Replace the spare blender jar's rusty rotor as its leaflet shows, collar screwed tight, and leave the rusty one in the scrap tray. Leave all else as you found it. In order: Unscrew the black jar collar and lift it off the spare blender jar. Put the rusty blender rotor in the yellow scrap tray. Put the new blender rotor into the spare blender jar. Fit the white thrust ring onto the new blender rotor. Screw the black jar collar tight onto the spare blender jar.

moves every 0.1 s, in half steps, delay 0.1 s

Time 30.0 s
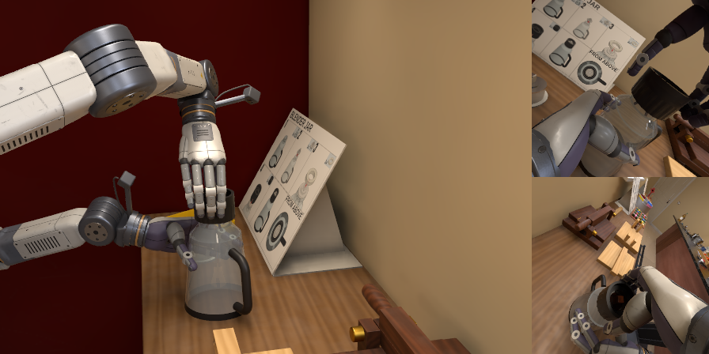C517 R477586500500600500520500402084t515498625i521596626m504596625r487597622l472597606e450524448 L477612501573534440436500423096t515513623i521400626m504400626r488399622l472395601e347619521

R500500500
Rt500504500i500496500m500495500r500495500l500498501
R502500499500504500500
R502500499500506500500t500504500i500496500m500495500r500495500l500497501
Rt500503500i500496500m500495500r500495500l500496502
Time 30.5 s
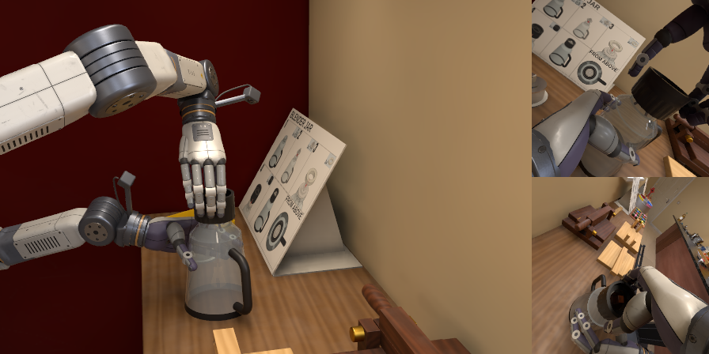C517 R478586500500600500518500402076t515501625i521592626m504592625r487592622l472595607e450524448 L477612501573534440436500423096t515513623i521400626m504400626r488399622l472395601e347619521

Rt499503500i500496500m500495500r500495500l500498501
Rt499503500i501496500m500495500r500495500l500491502
R500500500500486500500t500503500i501496500m499500500r500495500l500492501e498488497
R500500500500446500500t500503500i500501500m500501500r500495500l500494500
R501500502500408500500t500503500r500495500l500496500
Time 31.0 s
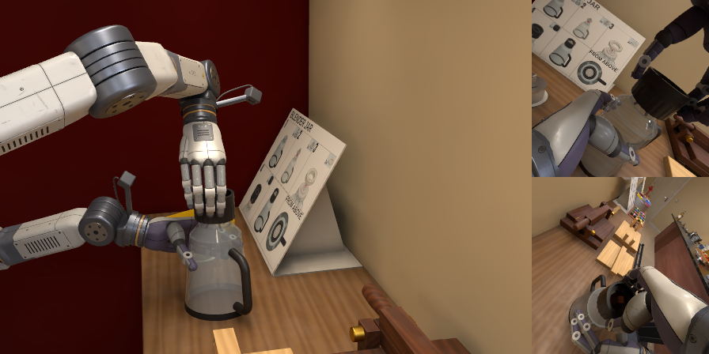C517 R477586500500600500524500403068t515505625i521588625m504588625r487584622l472584609e450522446 L477612501573534440436500423096t515513623i521400626m504400626r488399622l472395601e347619521

R502500499500390500500t500503500r500495500l500495500e514460434
R502500499500386500500t500509500i500494500m500496500r500501500l500502500
R501498497500384500500t501526497i500485500m500492499
R499500498501384502500t502541491i500478498m500488498e521486400 Lt500463504
R502500499501384502500t502541491m500488498
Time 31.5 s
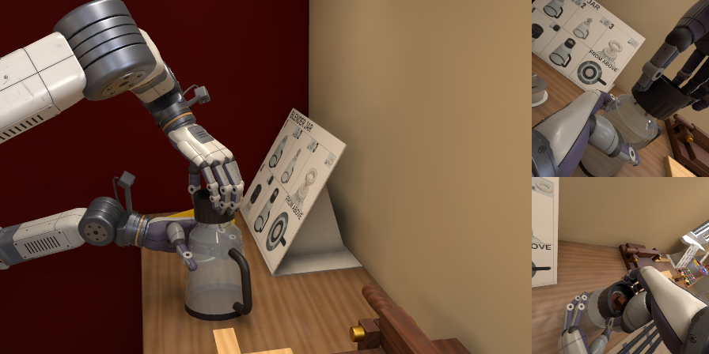C517 R477586500500600500593500464064t516508625i521587626m504587625r487582622l472585609e455515426 L477612501573534440436500423096t515513623i521400626m504400626r488399622l472395601e347619521

R502498499500382500500t502542490i499476497m501485498r500497500l500497500e520510391
R503498501500384500500i499475497
R503500501501388502500e515532402
R504500499503396501500t502542489r500499500
R504500499503404501500
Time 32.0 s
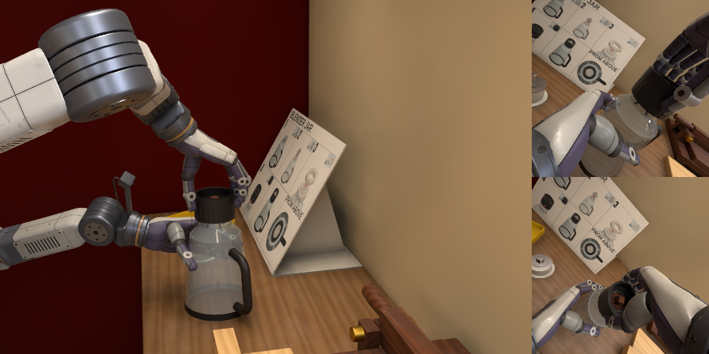C517 R477586500500600499580501560063t516509625i522587626m503587625r487581622l472582609e459520402 L477612501573534440436500423096t516513623i521400626m504400626r488399622l472395601e347619521

R506500501501410502500
R504500502501414502500
R504500502501416502500
R504500502501416502500e516564502
R504500502501414502500
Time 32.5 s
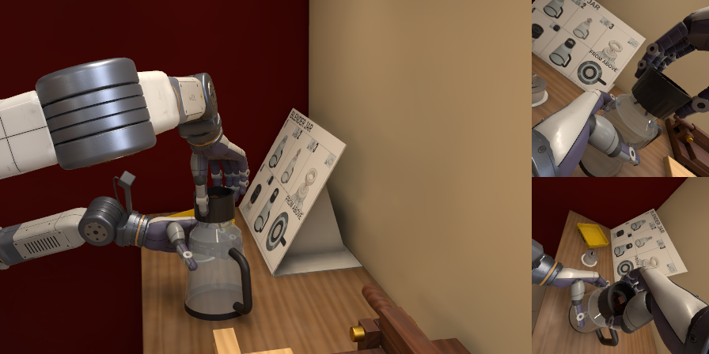C517 R477586499501600499515501599063t516510625i522587626m504587625r487581622l472582609e462532395 L477612501573534440436500423096t516513623i521400626m504400626r487399622l472395601e347619521

R504500502499408503500
R504500502499400503500
R502500503499392503500e508528585
R501500504499386503500
R501500504499384503500t500541490i498475497e493510624
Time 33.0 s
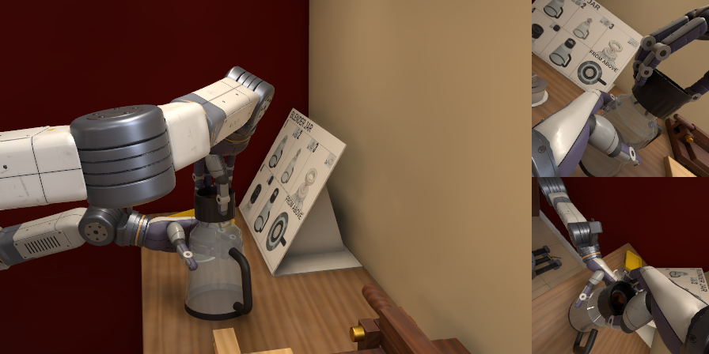C517 R478586499501600500435501576063t517510625i522587626m504587625r487581622l472582609e464542412 L477612501573534440436500423096t516513623i521400626m504400626r487399622l472395601e347619521

R499500503499384503500
R499498503498396501500 Lt498463504m500515500r501509502
R498494504498438501500
R498492504
R500494500498496501500
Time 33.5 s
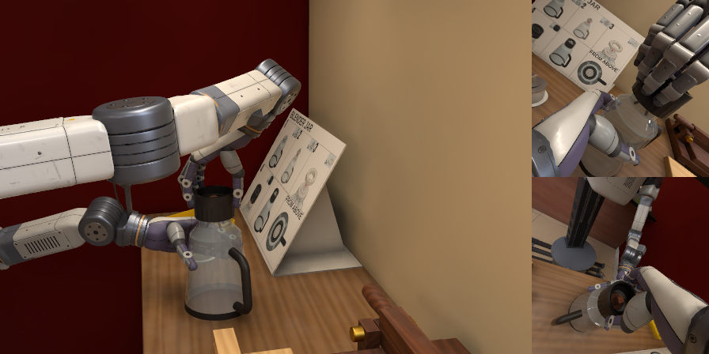C517 R478585500501600501400501509063t517510625i522587625m504587625r487581622l472582609e461542433 L477612501573534440436500423096t516513623i521400626m504400626r488399622l472395601e347619521

R500498500t499541489m501484497r501494499
hold
Lr500508501
Rr500498500 Lt499466504i500517503m500513500r500507501
R498488501498510501500 Lt499485503i500508501m500506500r500503501
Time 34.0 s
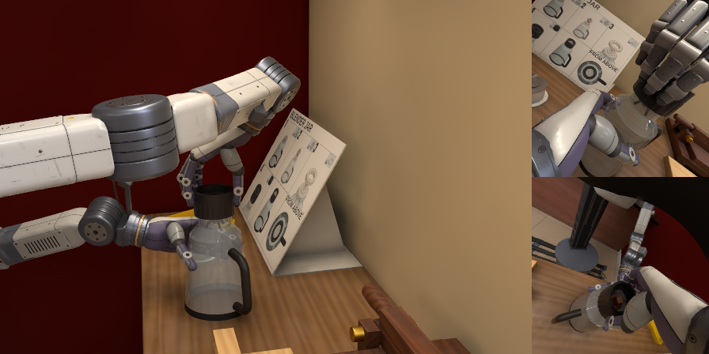C517 R478585499501600500400501508063t516510625i522587625m504587625r487579621l472582609e461542434 L477612501572534440436500423096t515513623i521400626m504400626r488399622l472395601e347619521

R499474503498524501500e503482483 Lt500501500i499500500m500499500r500499500
R500456500500538500500 Lt500502499i500498499m500497500r500498500l500497498
R501446497501548502500t502541490r501496499 Lt500503499i500496499m500496500r500496500l500495497
R508452480504554499500 Lt500507496i500488494m500486494r500492497l500490493
R520468461508558497500 Lt500514492i500477486m500484491r500485492l498485486
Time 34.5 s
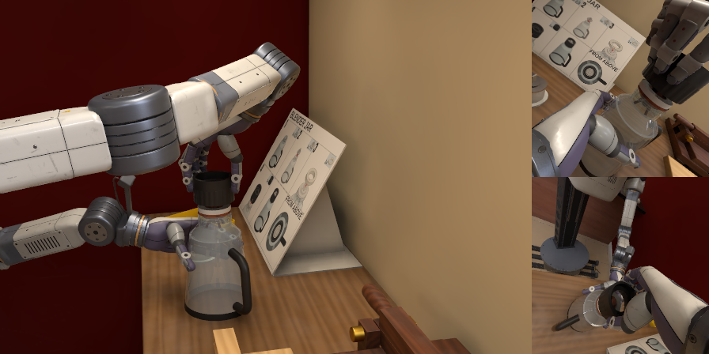C517 R478576499500600500406500535063t514510624i522587626m504587625r487580621l472582609e462538423 L477613501572534440436500423096t515517621i521396625m504396626r488395622l471390598e347619521

R530484440510558493500e509494372 L489492509t498511492i500485490l499491491
R533494430513556494500e501496370 L472480523t497505496i500493495m500492495r500491494l500497497
R535498426513556491500 L451466542t499500499m500496497r500494496l501501501
R535498426513556491500t503542490r500495500 L435456554t501499500
R535496429513556491500 L436448556505506504500r500498499
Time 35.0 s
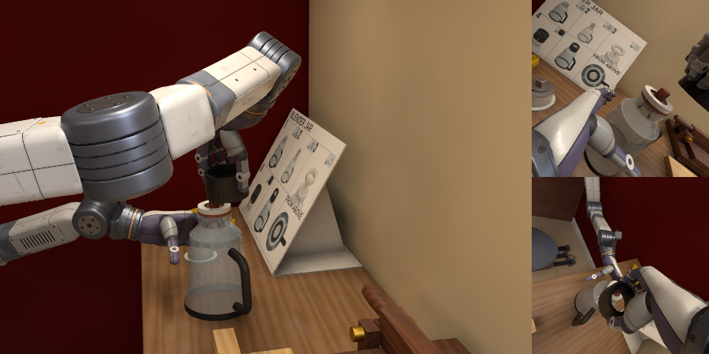C517 R486573484509599508435500576063t514510624i522587626m504587625r487580621l472582609e462538391 L470608506573534440436500423096t514528614i521379614m504379616r488379612l471382591e340619529

R537498428513556491500 L445442548514514510500t501500500
R537498428513556491500t503542490r501498500 L459436536524526518500
R537500428513556491500 L468434528531534522500e510392613
R534500432513552491500 L476432525535536525500
R532498436512550492500 L479430523536538526500
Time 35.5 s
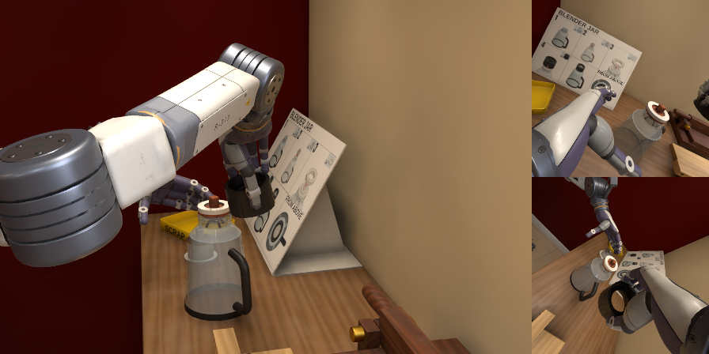C517 R495572466521597512479493597063t515510625i522587626m504587625r487580622l472582609e453543366 L458593516556554436423504436096t515528614i521379614m504378615r488377612l472382591e339600554

R525498447510542493500 L480432520536536526500
R520498458507532496500 L480434518535536525500
R512500475503518498500 L483446514528530520500
R505500489502508499500 L488458510520522516500
R500500500 L493478507514512510500
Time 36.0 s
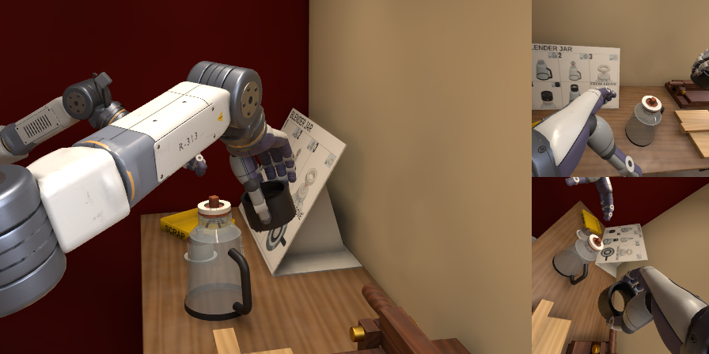C517 R501572455529595511506486599063t515510625i522587626m504587625r487580622l472582609e447546357 L452579521524579444408501462096t515528614i521379614m504378615r488377612l472382591e346577562

hold
L500498500
R500500500
hold
Rt504542490i498475497m502484498r500497499 L500500500
Lt500498502i498503503m500511503r500504501
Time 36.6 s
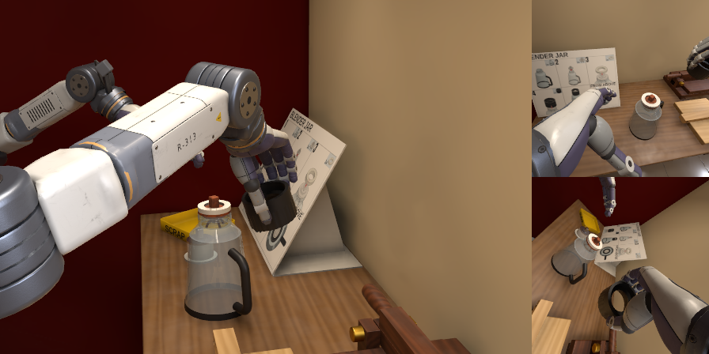C517 R501572455529595511506486599063t515510625i522587626m504587625r487580622l472582609e447546358 L451577522520582447406500465096t515528614i521379614m504378615r488377612l472382591e347575563

Lt501493505i496508506m500544500r499526505l501512509
Lt502489507i495513508m501568478r501569489l504549514
Lt502488507i496512507m502558463r502573461l506573490
Lt500491505m503530463r501545452l506560459
Lt498495502m502509480r501513472l502526459
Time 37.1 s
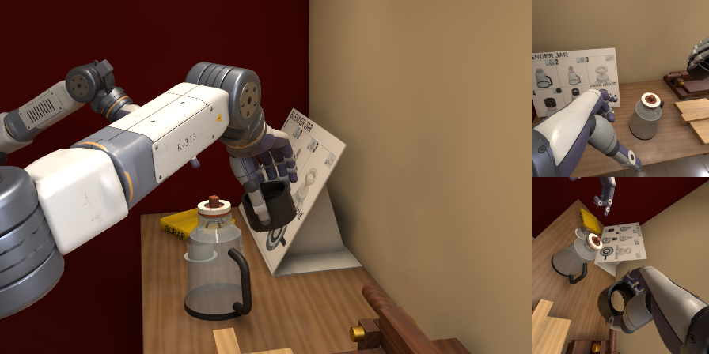C517 R501572455529595511506487599063t517509625i521587625m504587626r487579621l472582609e447546358 L451577522520582447406500465079t517516622i516391623m506452588r489455588l477450595e347575563

Lm500503491r501502489l501504479
Lm500501497r501501495l500500493
Rt501542489m501484497r501499500 L500500500500502500500t500497501i500502501l501499496
L507498493508510497500t500488501i500512501r500500498
L520496482518524495500t500489501
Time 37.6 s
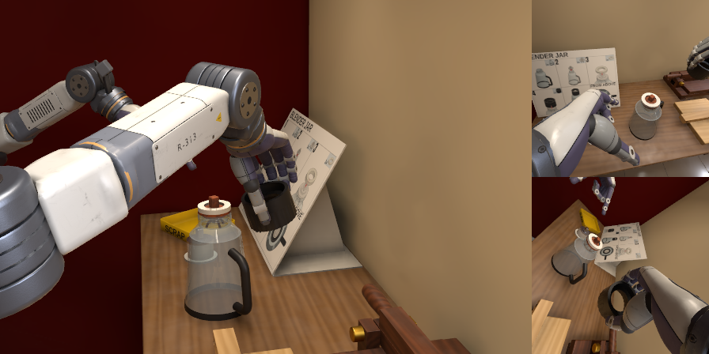C517 R501572456529595511506487599063t517509625i521587625m504587626r487579621l472582609e447546358 L451577522520582447406500465070t515512623i515396624m506457575r490460567l478461561e347575563

Rr501496500 L533494471532538491500t500487500i500512500
L542492463542550487500t500488500i500512500
L545494459546554486500t500487500i500512500
Rr500498500 L544494457548556485500t500487500i500511500
L542496458548556485500t500494500i500505500l500500499
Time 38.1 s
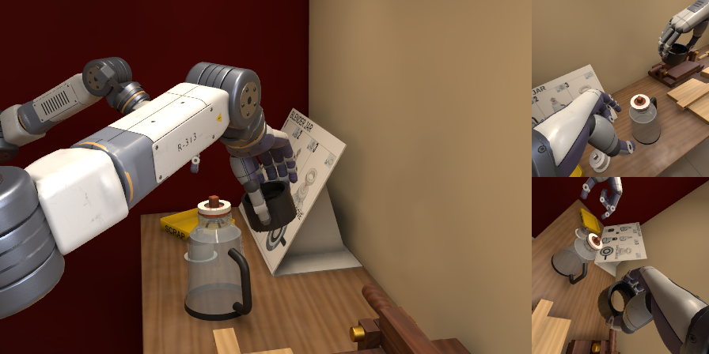C517 R501572455529595511506487599063t516509625i521587625m504587626r487579622l472582609e447546358 L459576515512593466401513500039t515491624i515418626m506457574r490460566l479461560e357569557

L542498458548558485500t500501500i500501500
L544500457549558484500t500498500i500502500
L542500455549558484500t500497500e546458453
L539500458548554485500t500499500e537438461
L537500461543552486500t501484498i501517497m500500498r500499498l500500499e532428465
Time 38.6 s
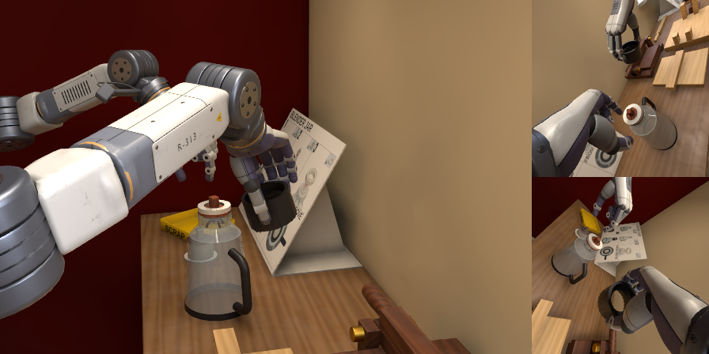C517 R501572456529595511506487599063t516509625i521587625m504587626r487579622l472582609e447546358 L470576506516599500417513554029t515484624i516424626m506457574r490460566l479461559e371559546

Re498496501 L531500470537544488500t500496500i500504500m500500499r500499500l501500500e526438466
L523500477529536490500t499501500i499496500m500500501r500500501l500500501e521452470
L513500487517522493500t499506501i499491501m500500501e514474481
Re500500500 L506498494t500504500
hold
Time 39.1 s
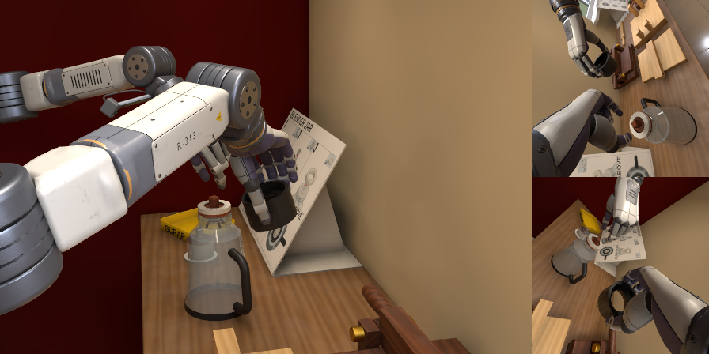C517 R501572455529595511506486599063t516509625i521587625m504587626r487579622l472582609e447545357 L477576499529593521441500581024t515480624i515426625m506457574r490460566l478461560e377545538

hold
hold
Rt500542489m502484497 L500518500t500495500i500505500e496498505
L500536500500498500500e497494507
L499542503t500495500i500505500e494494509
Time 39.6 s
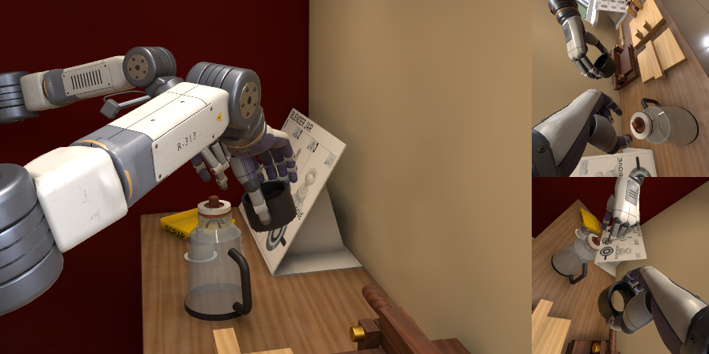C517 R501572455529595511506486599063t515509624i521587625m504587626r487580622l472582609e447545357 L477578499529593521442500581022t515479624i515428625m506457574r490460566l478461560e376545539

L499536503t500496500i500505500e497494507
L500522500t500497500i500505500e499498503
L499510498t500496500i500505500e497496502
Lt500496500i500505500
Rt503541490i498475497r501496499 Lt500496500i500505500
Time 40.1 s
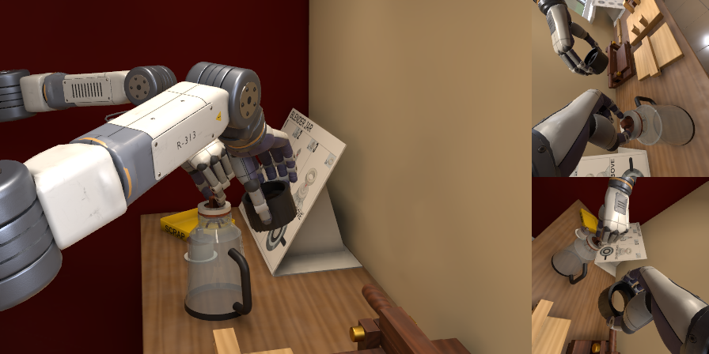C517 R501572455529595511506487599063t515510624i521587625m505588625r487580622l472582609e447545357 L477584499529593521441500581014t515474624i515434626m506457574r490460566l478461560e376545540

Lt500496500i501506500
Lt500496500i501506500
L500500500t500496500i501506500
Lt500496500i500501500
Lt500498500i500504499
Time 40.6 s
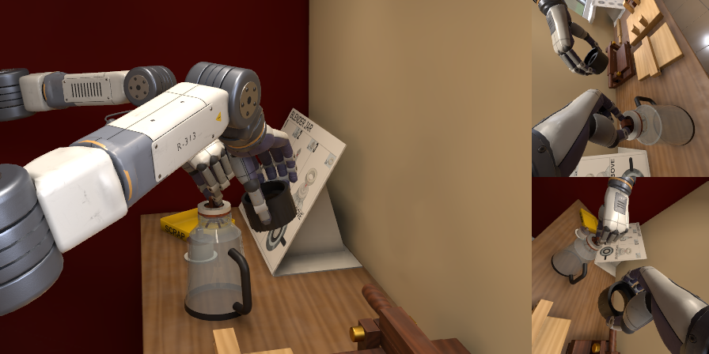C517 R501572455529595511506486599063t516509624i521587625m505587625r487579621l472582609e447545358 L477584500529593521441500581004t515468624i516442626m506457574r490460566l478461560e376544540

Lt500493498i501509497m500500499r500500498l501500498
Lt501488496i502514495m500500497r500500497
Lt501486495i503516494m500500497r500500497l501500497
Rr501498500 Lt501486495i503516494m500500497r500500497
L500488500m500500497r500500497l501500497
L500466500m500500497r500500497
Rr501496500 L500444500m500500497r500500497l500500498
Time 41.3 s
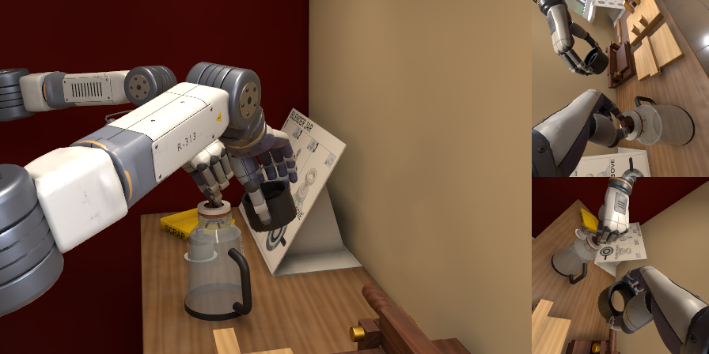C517 R501572456529595511506487599063t515509624i521587625m505587625r488580622l472582609e447545358 L477584500529593521441500581002t516467624i517443626m506457570r490460562l479461556e376544539

L500434500m500500497r500499497l500500498
L493440519
Rr500498500 L485452550500498500500m500500497r500499498l500499498e479470523
L478472584500494500500e470480541
L475490600500492500500e461494550
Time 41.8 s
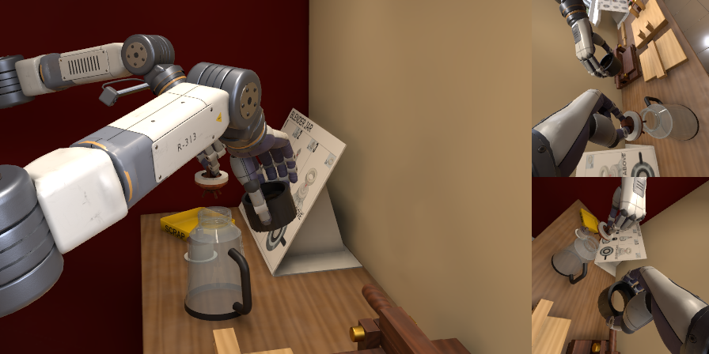C517 R501572455529595511506486599063t516509624i521587625m505588625r487580622l472582609e447545357 L476570506529593522441500580002t515467624i517443626m506456565r490459558l479460552e372536543

L473512604500490500500m500499498r500499499l500499499e460510552
L474530599500490500500e461520550
L476542595500490500500e463528546
L477550589500492500500t502486496m500499500r499499499e464530540
L477554589500492500500e466532536
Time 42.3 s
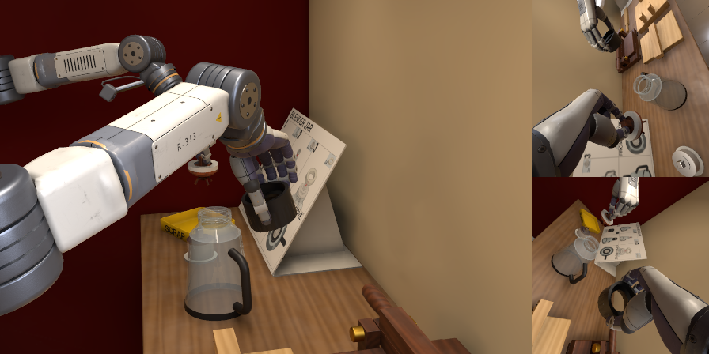C517 R501572455529595511506486599063t516509624i521587625m505588625r487580622l472582609e447545357 L469575531527593524434500575003t515467624i517443626m506455563r490458557l478459551e362542555

L477556589500492500500e470532531
L479556588501490502500
L478556586501490502500
L477554589500492500500
L477556589500492500500
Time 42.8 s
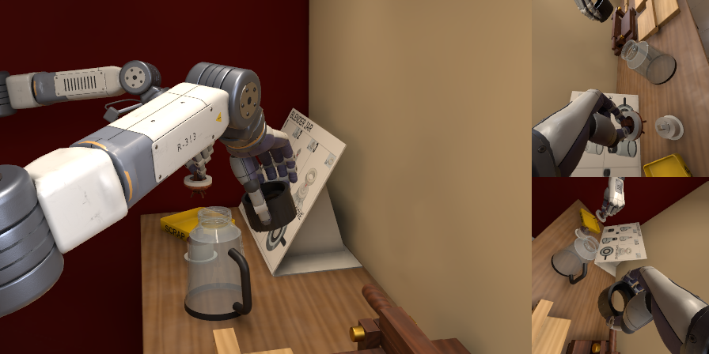C517 R501572455529595511506486599063t516509624i521587625m505588625r487580622l472582609e447545358 L464590554525593526428499570003t515467624i517443626m506455563r490458556l478459551e355550562

L476556587500490500500
Rt503542489m501484497r501497499 L478556586500490500500e481528510
L478554586502492499500e484524508
L479554581502492499500
L482546567500494500500
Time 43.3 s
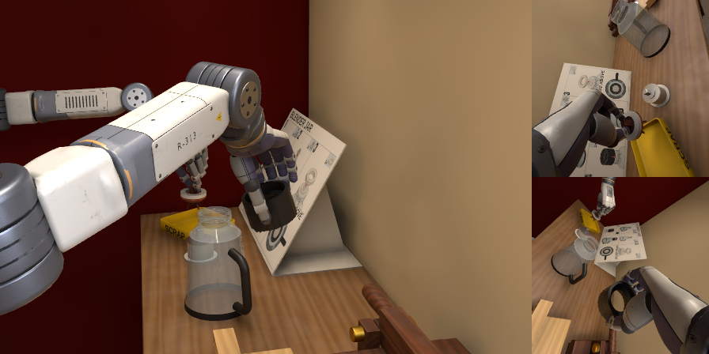C517 R501572456529595511506487599063t516509625i521587625m505587625r487579621l472582609e447545357 L458604576523593528424500564003t515467624i517443626m506455563r490458556l478459551e351558564

L486536552500494500500
L492522532
hold
L501500502t503485495r500499500
hold
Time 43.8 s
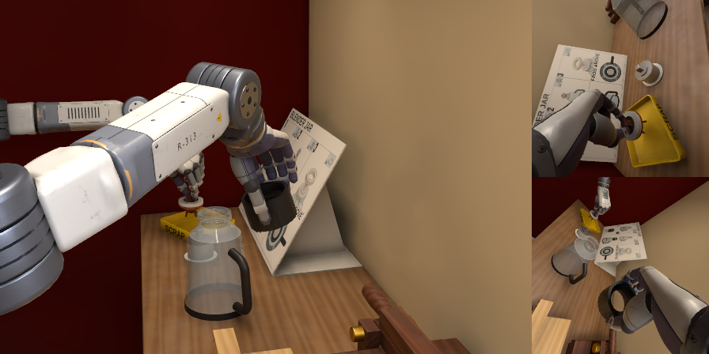C517 R501572456529595511506487599063t516509625i521587625m505587625r488579621l472582609e447545357 L456611585522593529421500562003t516467624i517443626m506455563r490458556l478459551e351561564

L500500500
L499502498
L500516500
L500530500
L500538500
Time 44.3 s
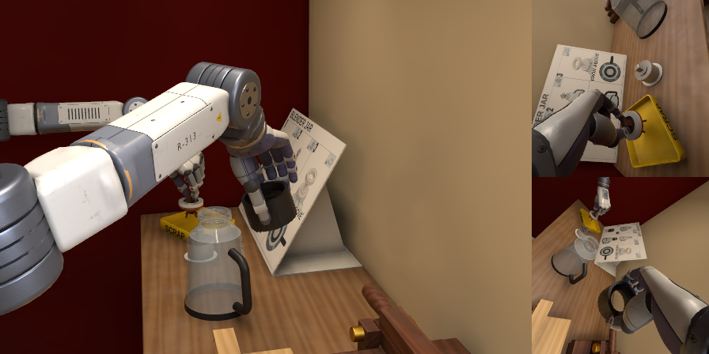C517 R501572456529595511506487599063t516509625i521587625m505587625r488579621l472582609e447545357 L456613586522593529421500562003t516467624i517443626m506455563r490457556l478459551e351563563

L500536500
L500532500
L499526498
L500512500
L500504500
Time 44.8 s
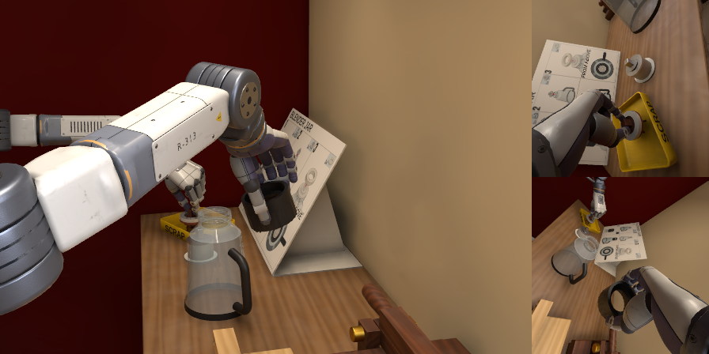C517 R501572456529595511506487599063t516509625i521587625m505587625r488579621l472582609e447545358 L456621585522593529421500562003t516467624i517443626m506455563r490457556l478459551e352567562

hold
hold
hold
L500502500502500499500t501493498i500508497
Lt500499500i500501500
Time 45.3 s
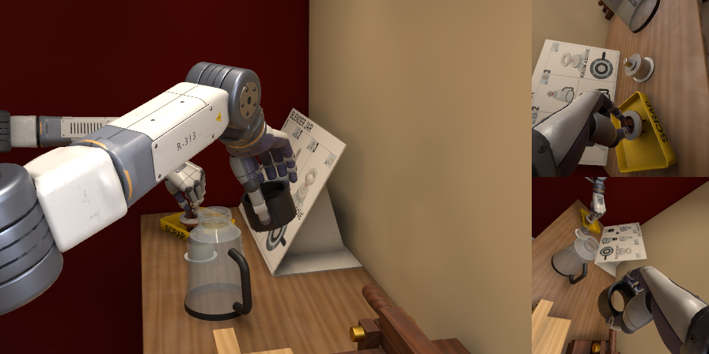C517 R501572456529595511506487599063t516509625i521587625m505587625r488579621l472582609e447545358 L456621586523593529421500562003t516467624i517443626m506455563r490457556l478459551e352567562

Lt500502500i500498500
L500496500t500504500i500496500
Rt501542489 L500474500498500501500t500510500i500487500m500500502r500501502l500501501
L501450494t499516500i499482500m500502506r500500504l500501504e497468509
L507444467498506501500t499510500i499487500m500501504r500502505l500501503
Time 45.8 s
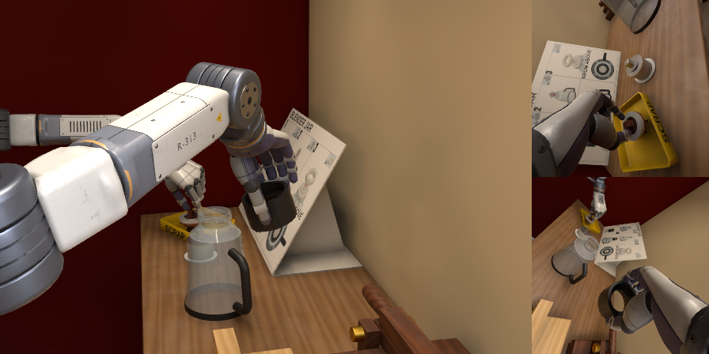C517 R501572456529595511506487599063t516509625i521587625m505587625r488579621l472582609e447545357 L456617585523593529421500562021t516478625i516430626m506455565r490458558l478460553e351564563

L514458431498516501500t500504500m500500506r500501503l501501505
L521480405498532501500t500499500m500500506r500500502l501501504
L526494397500546500500r500500502l501501504
L522502399498550501500m500500503r500500502
L521500405498546501500i499500500r500500502e541502468
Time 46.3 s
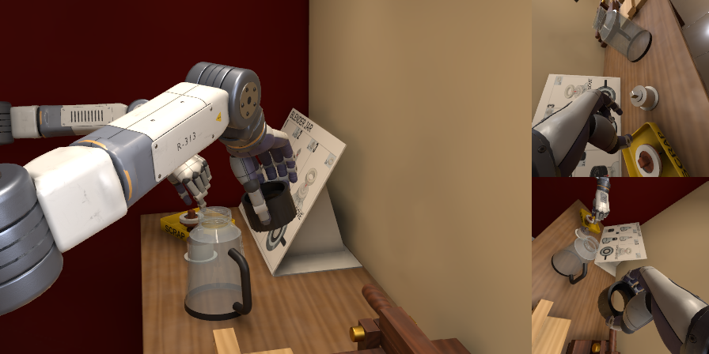C517 R501572456529595511506487599063t516509624i521587625m505587625r488579621l472582609e447545357 L461611563529593521442500582027t515482624i516425626m506456573r490459563l479461559e356563560

L517500424498536501500m500500501r500500502
L513498446500526500500
L505500471500514500500r500501501
L502500489500506500500r500501501
hold
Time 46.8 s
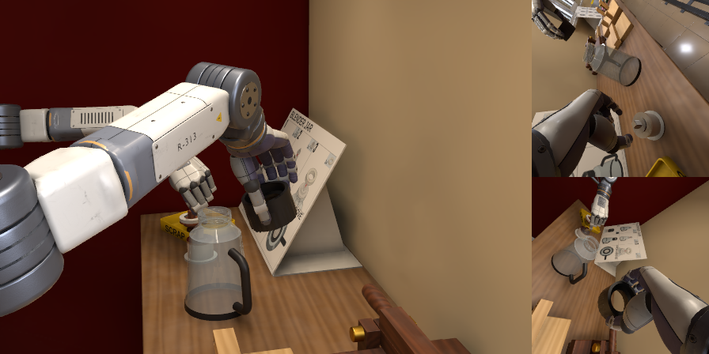C517 R501572455529595511506487599063t516509624i521587625m505587625r488579621l472582609e447545358 L464611551532593515460500592027t515482624i515424626m506456574r490459565l479461559e361563555

hold
hold
L498522501t500495500i500507500
L499542503
L499550503t500495500i500507500
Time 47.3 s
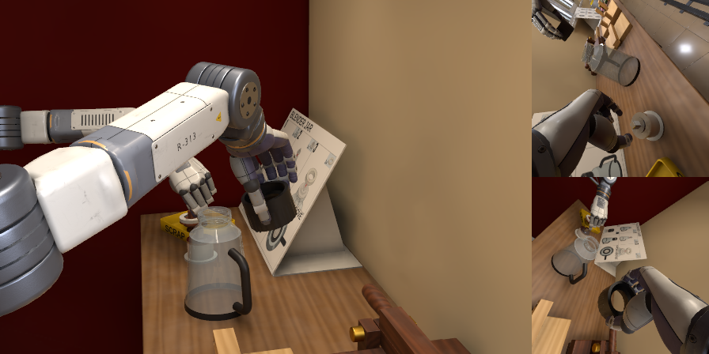C517 R501572455529595511506487599063t516509624i521587625m505587625r488579621l472582609e447545358 L463615551532594514460500592020t515478625i515429626m506456574r490460566l479461559e362566554

L501540502t499496500i500507500
L500524500t499496500i500507500
Lt500495500i501508500
Lt500495500i501508500
Lt500495500i501508500
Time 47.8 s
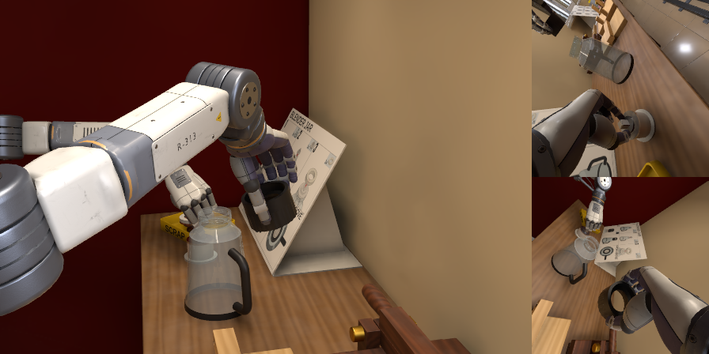C517 R501572455529595511506487599063t516509624i521587625m505587625r488579621l472582609e447545358 L464621551532593514460500592010t515472625i516439626m506456574r490460566l479461559e362569553

Lt500495500i500505500
Lt500498499i500505498
Lt501493498i502510497m500500499r500500499l500500499
Lt501488496i502515494m500500497r500500497l501500498
Lt502484495i503517493l501500497
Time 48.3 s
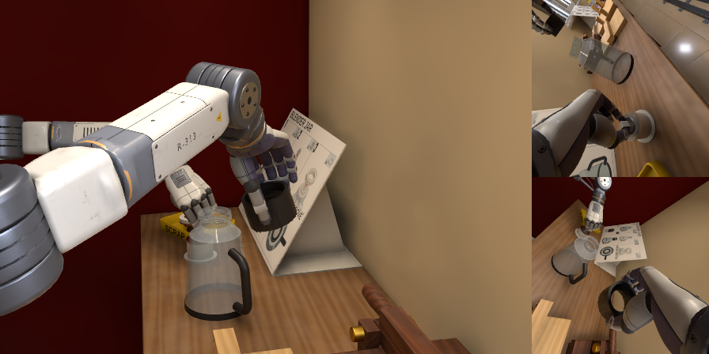C517 R501572456529595511506487599063t516509624i521587625m505587625r488579621l472582609e447545358 L464621551532593514460500592006t515470625i516443626m506456574r490460565l479461559e362569553

Lm500500497r500500497
Lm500500497r500500497l501500497
Lm500500497r500500497
Lm500500497r500500497l500500498
L500492500t501486496i502514495m500500497r500499497l500500498
L500476500m500500497l500499498
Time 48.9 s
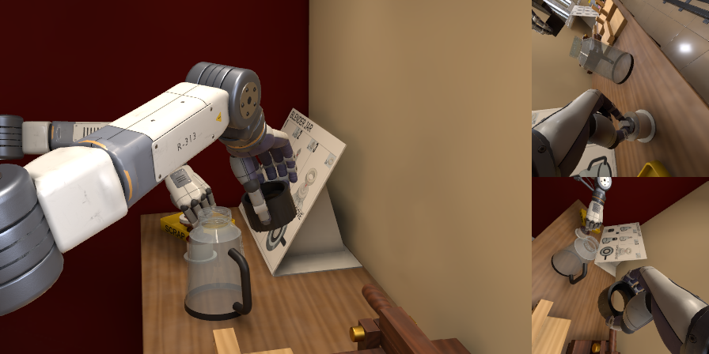C517 R501572456529595511506487599063t516509625i521587625m505587625r488579621l472582609e447545358 L464621551532593514460500592003t515469624i516445625m507456568r490460560l479461554e362569553

L500458500m500500497r500499498
L498446501t502486496m500500497l500499499e495470511
L498436501e498462511
L500430500m500499498r499499499l500499499e498460508
L503432483e505466504
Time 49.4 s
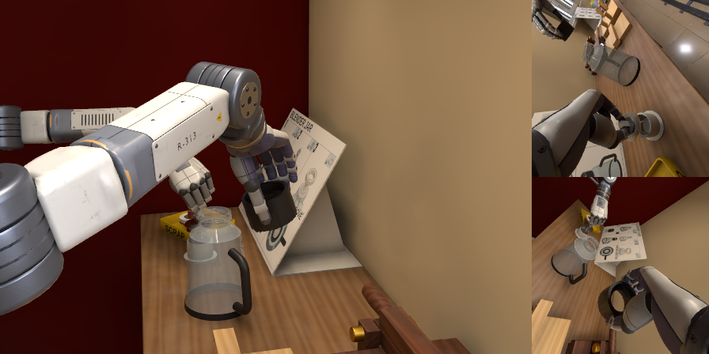C517 R501572456529595511506487599063t516509624i521587625m505587625r488579621l472582609e447545358 L463608551532593515460500592004t515469624i516445626m507456564r490459557l479460552e361561555

L512436456e508470497
L518440433e513470491
L522436424e517462486
L520434425
L520430425500502500500
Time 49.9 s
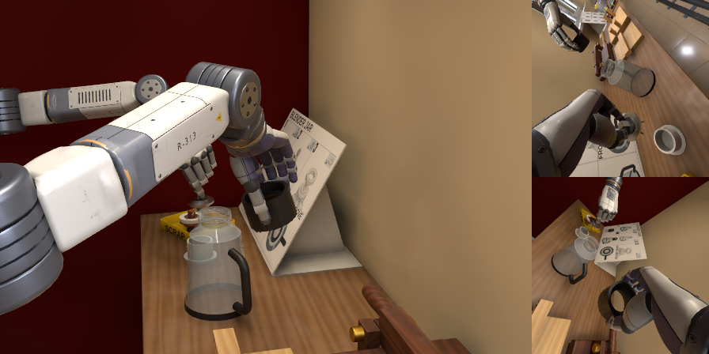C517 R501572456529595511506487599063t516509624i521587625m505587625r488579621l472582609e447545357 L466594540532594514460500592004t515469624i516445626m507455563r490458556l478459551e364554554

L519428427
L518422433
Rt500542490r501497500 L519432430
L521454419e528464462
L523482411500502500500e530466459
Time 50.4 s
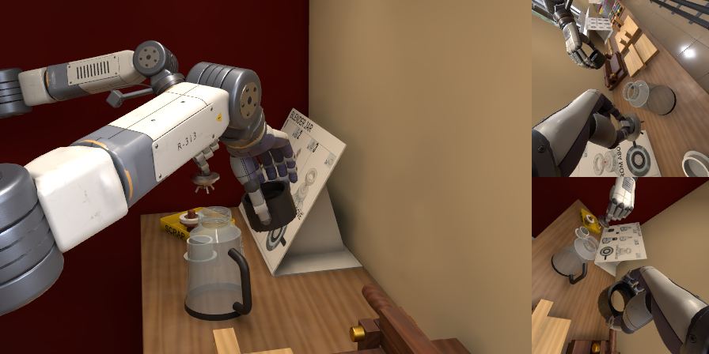C517 R501572456529595511506487599063t515509625i521587625m505587625r488580622l472582609e447545358 L472575520532594514461500592004t515469624i516445626m507455563r490458556l478459551e372543545

L524498413e527476458
L521506422e525490462
L515506440e521500470
L510504465e511500481
L505500485e508502490
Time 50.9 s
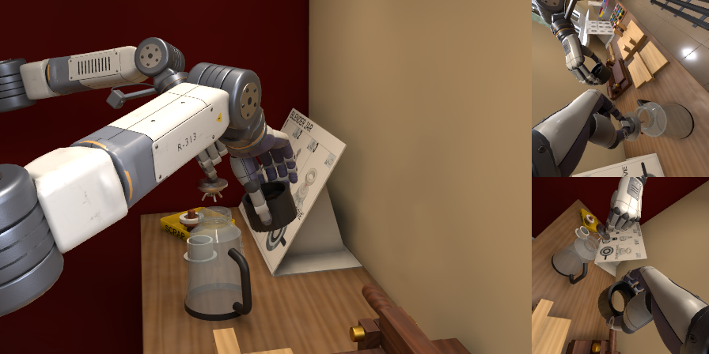C517 R501572455529595511506487599063t515509625i521587625m505587625r488580622l472582609e447545358 L477575502532594514461499592004t515469624i516445626m507455563r490458556l478459551e377540537

L501500497e503502498
Rt503542489r501496500 Le497496502
hold
hold
L501512494
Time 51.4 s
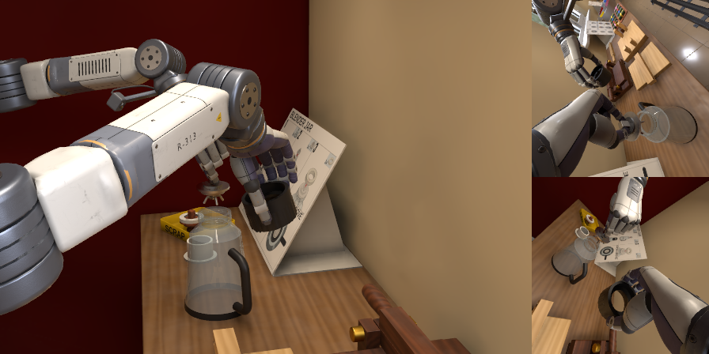C517 R501572455529595511506487599063t515509625i521587625m505587625r488580622l472582609e447545357 L477575500533593514461500592004t515469624i516445626m507455563r490458556l478459551e377539536

Rr501498500 L502526489
L502536489
L502534496
Rr501496499 L500528500
L498520501
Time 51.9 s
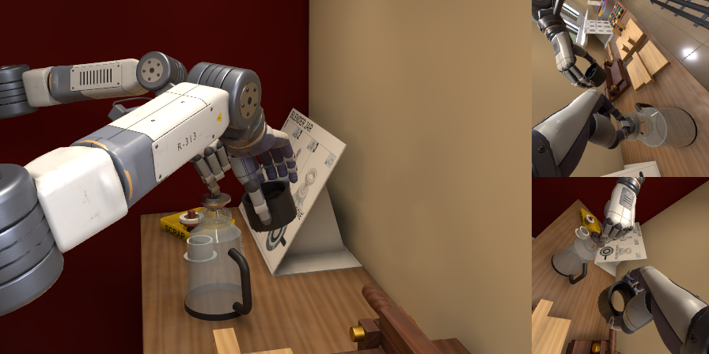C517 R501572455529595511506487599063t515509624i521587625m505587625r488580622l472582609e447545357 L478582498532594514461500592004t515469624i516445626m507455563r490458556l478459551e378544536

L498516501
L500516500
L500510500
hold
hold
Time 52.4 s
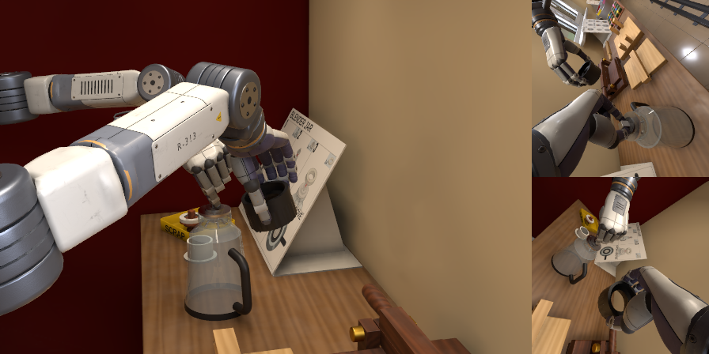C517 R501572456529595511506487599063t516509624i521587625m505587625r488580622l472582609e447545358 L478586498532594514461500592004t515469624i516446626m507455563r490458556l478459551e378545537

L500500500501502497500t502489497i502510496r500499499l500499500
Lt501496499i501503499r500499500
Lt500501500i500499500r500501500l500501500
L499496498t499503500i499497500r500501500l500501500
L499472498499500503500t500505500i499495500
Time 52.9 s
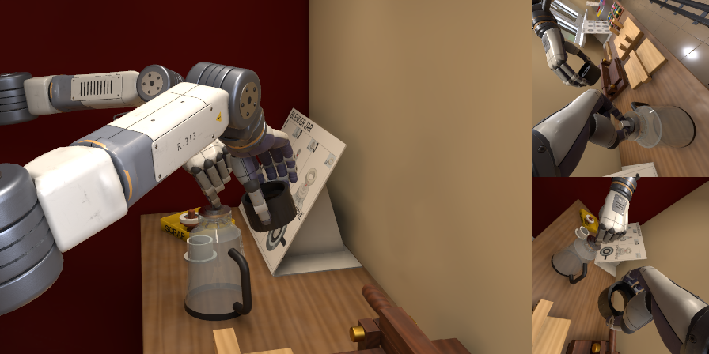C517 R501572456529595511506487599063t516509624i521587625m505587625r488580622l472582609e447545358 L478586499534593514462500593006t515470624i516444626m507455563r490458556l478459551e377546537

L499446506t500516500i499479499m500501505r500500503l501500502
L491444534498496501500t500526500i499470500m500501504r500501504l501501505e487466513
L480462568500492500500t500523500i500472500m500501507r500501507
L474482596500488500500t500511500m500500506l500500502
L473500604500484500500m500500506r500500504l500500502
